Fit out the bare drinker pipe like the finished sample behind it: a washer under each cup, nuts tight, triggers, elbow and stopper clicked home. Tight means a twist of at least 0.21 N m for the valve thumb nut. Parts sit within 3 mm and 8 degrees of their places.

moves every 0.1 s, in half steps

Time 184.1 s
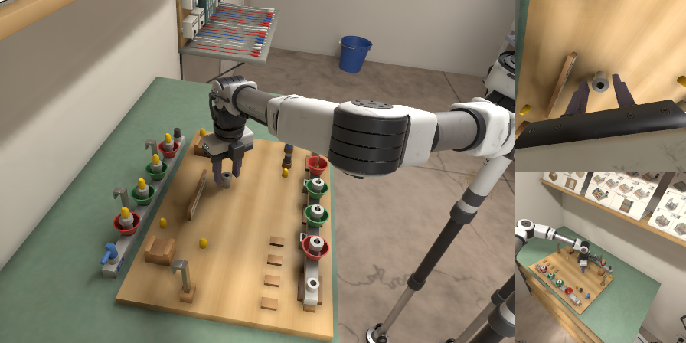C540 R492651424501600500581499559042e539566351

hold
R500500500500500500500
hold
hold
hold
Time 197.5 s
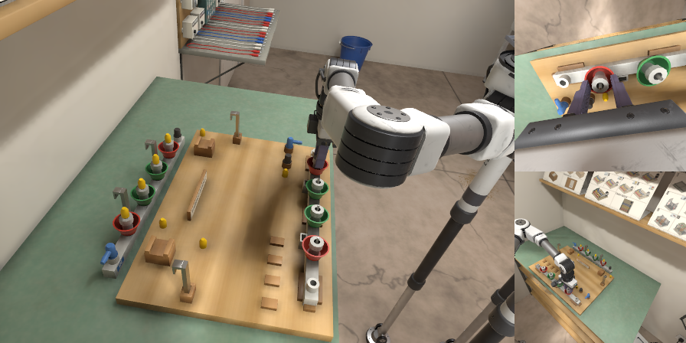C540 R549642435500600500502500400036e542566346

R500500500500386500500
R500500500500386500500
R500500500500388500500
R500500500500388500500
R500500500502386500500
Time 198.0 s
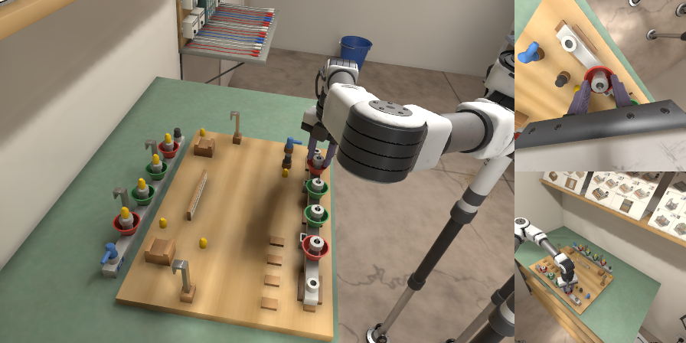C540 R549642435501600499587499451036e542564347

R500500500502386500500
R500500500500386500500
R500500500500386500500
R500500500500388500500
R500500500500388500500
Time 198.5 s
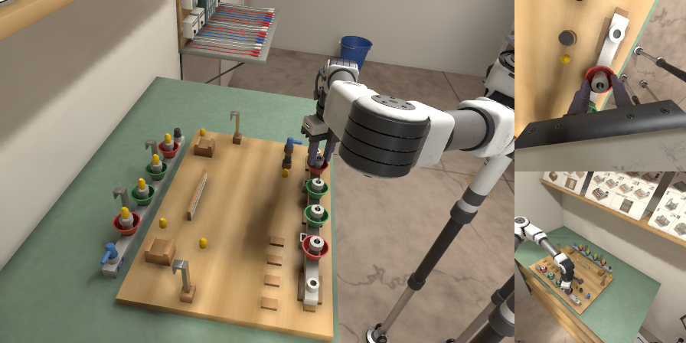C540 R549642435501600500586500551036e542562347

R500500500500386500500
R500500500500386500500
R500500500500386500500
R500500500500386500500
R500500500500388500500
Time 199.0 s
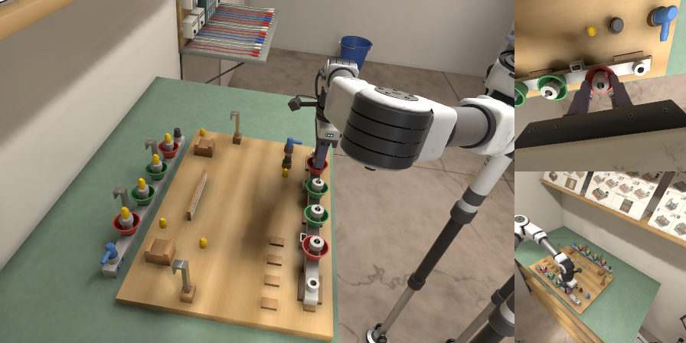C540 R549642435501600500499500600036e542560348

R500500500500388502500
R500500500500386502500
R500500500500394500500
R500500500500434500500
R500498500500476500500
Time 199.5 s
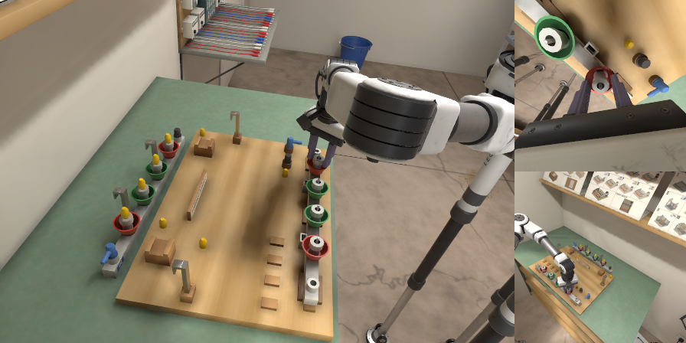C540 R549642435500600499421501561036e542557349

R500498500500496500500
R500500500500500500482
hold
hold
hold
hold
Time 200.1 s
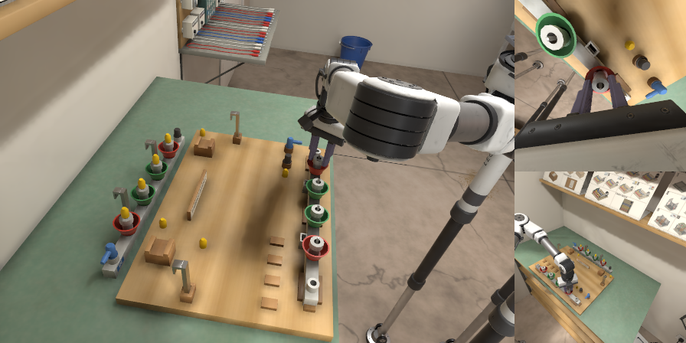C540 R549642435500600499420501559027e542557349

hold
hold
hold
R500500500500546500500
R500500500500592500500e501512494
R500500500500612500500
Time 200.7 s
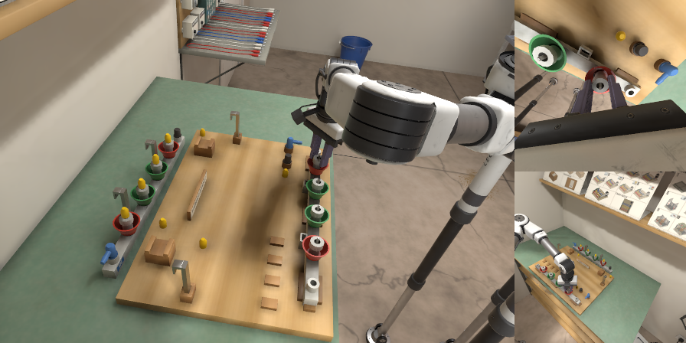C540 R549642435500600499452501587027e542558348

R500500500500614500500
R500500500500614500500
R500500500500612500500
R500500500500612498500e499516494
R500500500500614498500
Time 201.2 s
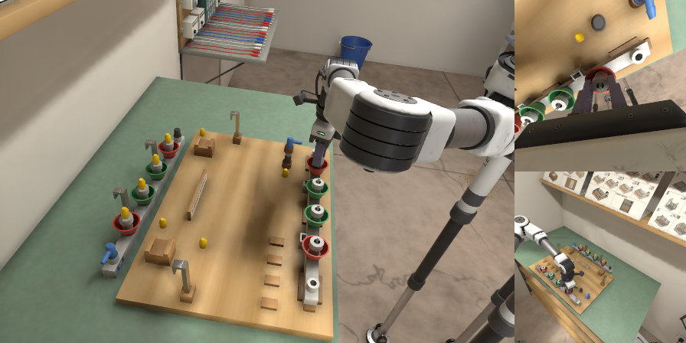C540 R549642435501600499551500586027e542561348

R500500498500614500500
R500500498500614500500
R500500498500614500500
R500500498500614498500
R500500498498612500500
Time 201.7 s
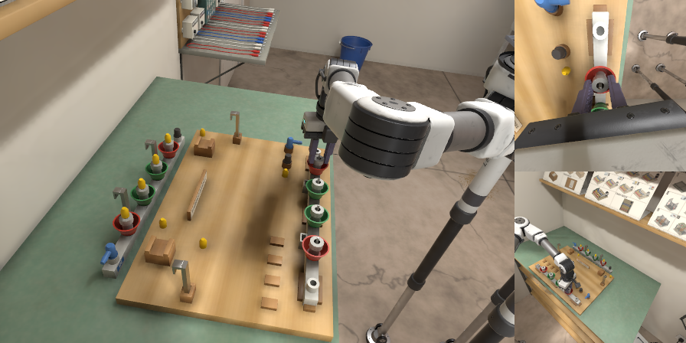C540 R549642435500600500600500499027e542563347

R500500498498612500500e498512498
R500500498498614500500
R500500498498614500500
R500500498498614500500
R500500498498614500500
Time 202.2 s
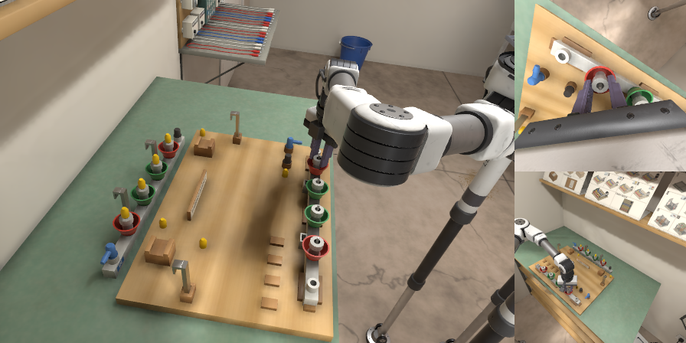C540 R549642435500600500549500413027e542565346

R500500498498612500500
R500500498498612500500
R500500498498614500500
R500500498498614500500
R500500500498614500500e496512501
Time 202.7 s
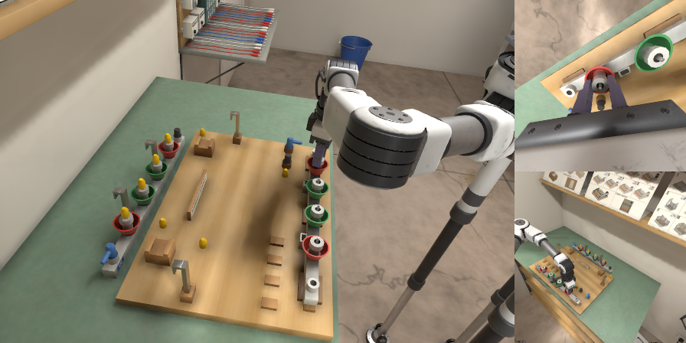C540 R549642435501600500450501413027e542566346

R500500500498606500510
R500500500498568500509
hold
hold
R500500500500500502500
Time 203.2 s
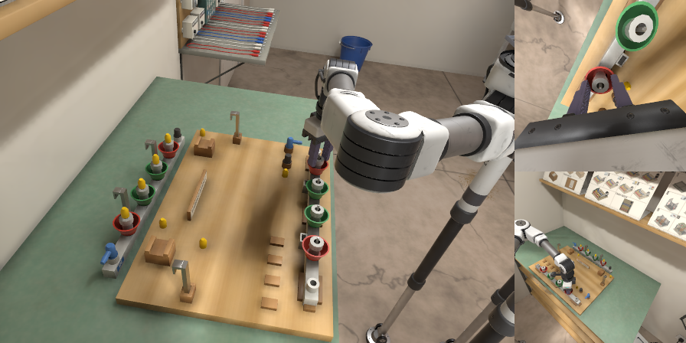C540 R549642435501600500420500440036e542567346

hold
R500500498500492500500
R500500500500454500500
R500500500500412500500
R500500500500390500500
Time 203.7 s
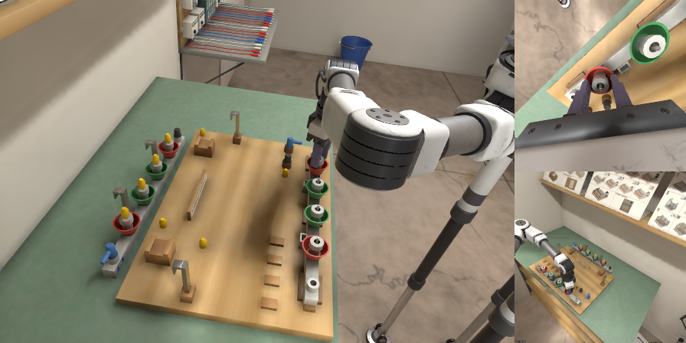C540 R549642435500600500452500412036e542567346

R500500500500386500500
R500500500500386500500
R500500500502388500500
R500500500502388500500
R500500500500386500500
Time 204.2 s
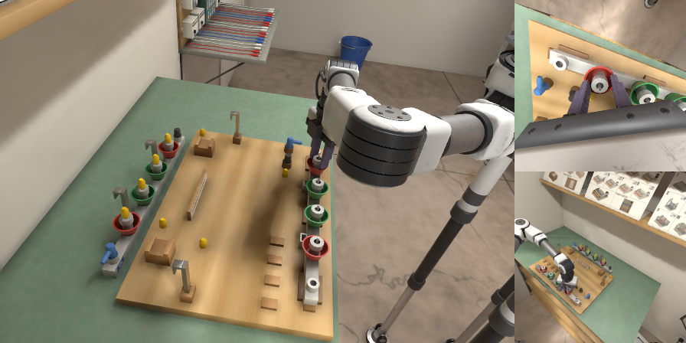C540 R549642435500600500552500414036e542565346

R500500500500386500500
R500500500500386500500
R500500500500386500500
R500500500502386500500
R500500500502388500500
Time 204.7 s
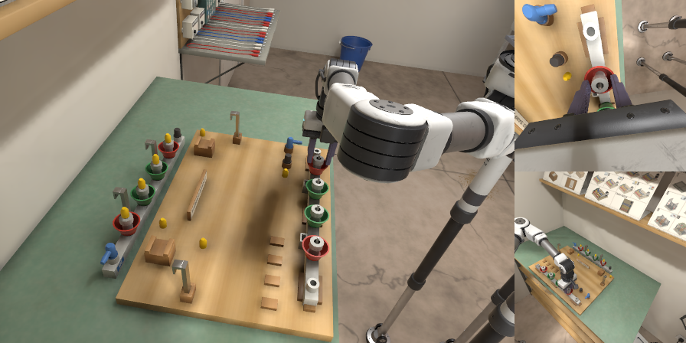C540 R549642435501600500600499502036e542564347

R500500500500388500500
R498500500500386500500
R500500500500386500500
R500500500500386500500
R500500500500388500500
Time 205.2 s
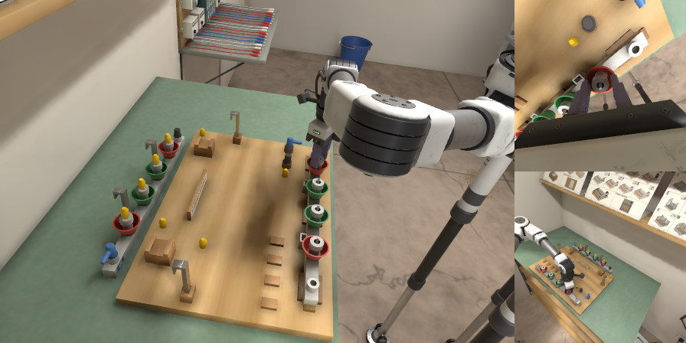C540 R549642435501600500549500587036e542562347

R500500500500388500500
R500500500500386500500
R500500500500386500500
R500500500500386500500
R500500500500386500500
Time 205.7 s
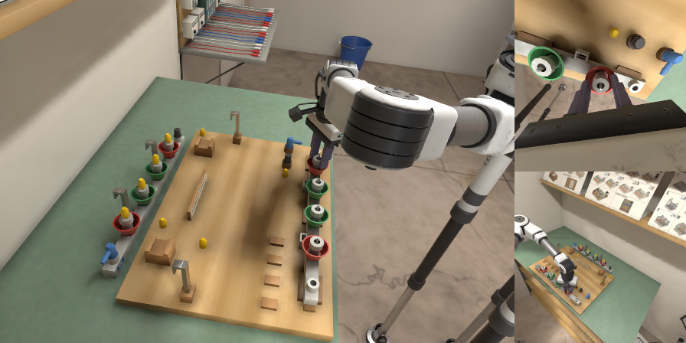C540 R549642435501600500449501586036e542560348

R500500500500394500500
R500500500500434500500
R500500500500476500500
hold
R500500500500500500482
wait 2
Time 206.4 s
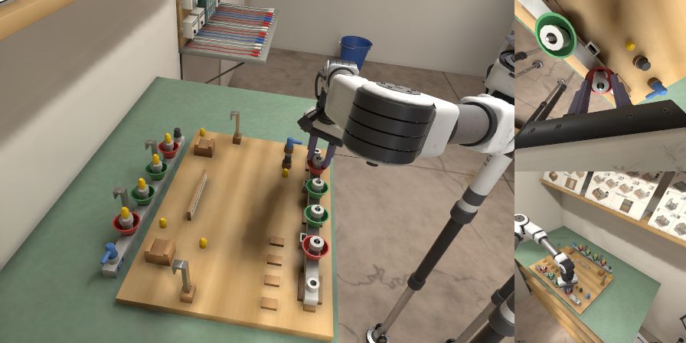C540 R549642435501600500419501559036e542558348

hold
hold
hold
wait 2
R500500500500546500500
R500500500500594500500
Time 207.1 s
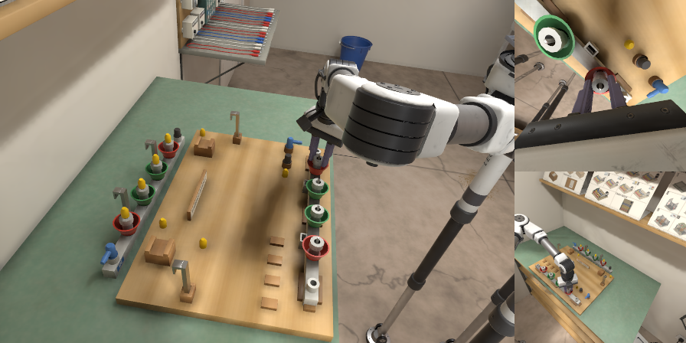C540 R549642435501600500427501569026e542558348

R500500500500612500500
R500500500500612500500e500512498
R502500500500614500500
R502500500500614500500
R500500500500614500500
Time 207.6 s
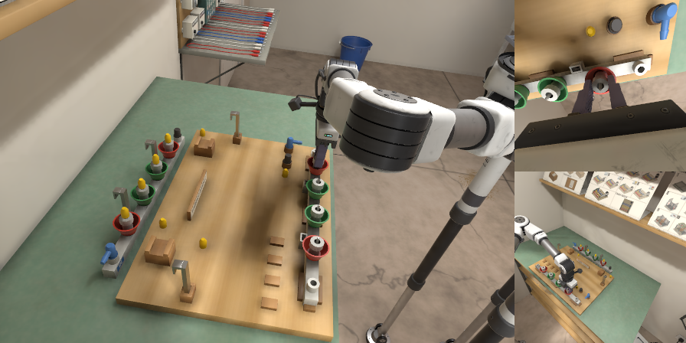C540 R549642435500600499522500597026e542561348

R500500498500614500500
R500500498500614500500
R500500498500612500500e501512496
R500500498500612498500
R500500498500614498500
